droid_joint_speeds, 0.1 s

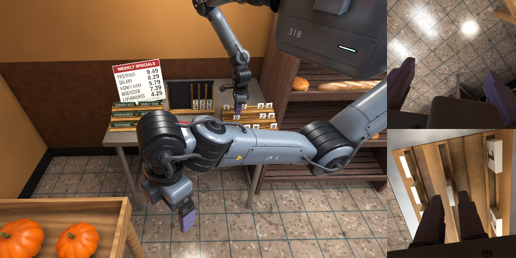R joints -39 70 -72 110 26 -33 -74, -100 -365 92, 0 0 -100, -61 -79 0, 22. L joints 38 -16 -20 75 0 -115 25, 568 -3 392, 0 0 -100, 0 -100 0, 94. Torso joints 669. Base. Camera 696 232 857, -47 -57 -68, -76 65 -2

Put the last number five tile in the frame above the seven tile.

[0.10, -0.17, 0.04, -0.23, -0.17, 0.04, 0.06, 0.77, 0.00, 0.01, 0.00, 0.01, 0.00, -0.01, 0.00, 0.00, -0.001, 0.000, 0.000, 0.00]
